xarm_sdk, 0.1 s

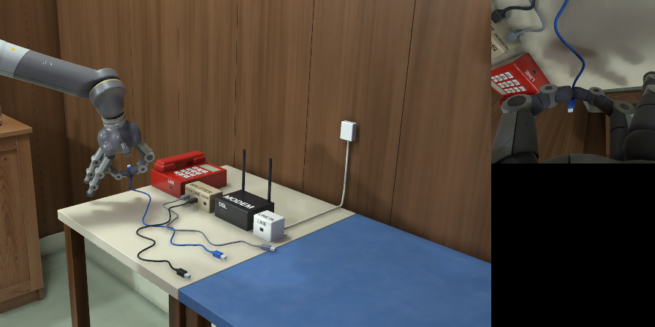R 679 195 867, 34 11 -93, -82 52 -23, 0, tips 0 -12 158, 30 117 164, 0 8 160, -30 116 164. Base. Camera -274 -1014 1409, 73 61 -31, 65 -76 3
arm.set_servo_cartesian([679.1, 194.8, 866.9, -166.0, 15.5, -118.5])
arm.set_gripper_position(0)
arm.move_thumb(0.0, -12.4, 157.7)
arm.move_index(30.3, 116.5, 163.8)
arm.move_middle(0.0, 8.5, 160.1)
arm.move_ring(-30.3, 115.7, 164.2)
base.move(0.0, 0.0, 0.0)

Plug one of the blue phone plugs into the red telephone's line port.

arm.set_servo_cartesian([683.7, 192.7, 867.8, -167.6, 18.1, -127.0])
arm.set_gripper_position(2)
arm.move_thumb(0.0, -9.4, 156.0)
arm.move_index(30.3, 116.4, 163.9)
arm.move_middle(0.0, 3.3, 157.0)
arm.move_ring(-30.3, 116.0, 164.0)
base.move(0.1, 0.0, 0.0)
